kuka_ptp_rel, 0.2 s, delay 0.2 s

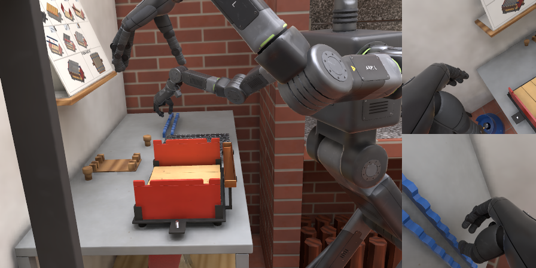R joints 24 55 30 50 26 -64 -46, 344 -828 896, -25 -42 -87, 96 -25 -15, 20, tips 15 29 124, 23 65 125, 6 64 125, -10 40 66, -21 39 60. L joints 94 25 -39 69 72 -102 16, 561 155 1268, -11 -16 -98, -90 43 3, 96, tips 15 12 123, 21 -106 124, 4 -106 125, -13 -107 122, -28 -104 102. Torso joints 325. Base. Camera 693 914 1364, -27 -91 -31, -95 30 -5

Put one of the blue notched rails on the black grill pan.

R: PTP_REL {A1 0.57, A2 -0.11, A3 -0.27, A4 -1.30, A5 -0.31, A6 1.02, A7 0.42}
R: GRIP(20.3)
